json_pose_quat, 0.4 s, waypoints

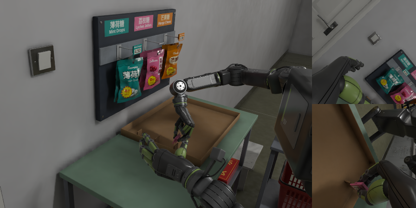R 438 -259 69, 35 36 -86, -91 36 -22, 7, tips 14 34 124, 25 55 126, 6 56 125, -10 41 57, -21 41 52. L 458 129 289, 23 -97 2, -97 -23 -10, 96, tips 15 12 123, 21 -106 124, 4 -106 125, -13 -107 122, -28 -104 102. Base. Camera 395 786 699, 13 -90 -41, -98 -17 6
{"right": {"position": [0.438, -0.259, 0.069], "rotation": [0.256, -0.564, 0.783, 0.047], "gripper": 0.007, "thumb": [0.014, 0.034, 0.124], "index": [0.025, 0.055, 0.126], "middle": [0.006, 0.056, 0.125], "ring": [-0.010, 0.041, 0.057], "little": [-0.021, 0.041, 0.052]}, "left": {"position": [0.458, 0.129, 0.289], "rotation": [0.414, 0.527, -0.461, 0.582], "gripper": 0.096, "thumb": [0.015, 0.012, 0.123], "index": [0.021, -0.106, 0.124], "middle": [0.004, -0.106, 0.125], "ring": [-0.013, -0.107, 0.122], "little": [-0.028, -0.104, 0.102]}, "base": [0.000, 0.000, 0.000]}

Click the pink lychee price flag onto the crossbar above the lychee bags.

{"right": {"position": [0.448, -0.270, 0.128], "rotation": [0.222, -0.451, 0.864, 0.042], "gripper": 0.000, "thumb": [0.025, 0.088, 0.084], "index": [0.015, 0.023, 0.107], "middle": [0.004, 0.026, 0.104], "ring": [-0.010, 0.043, 0.057], "little": [-0.022, 0.041, 0.051]}}
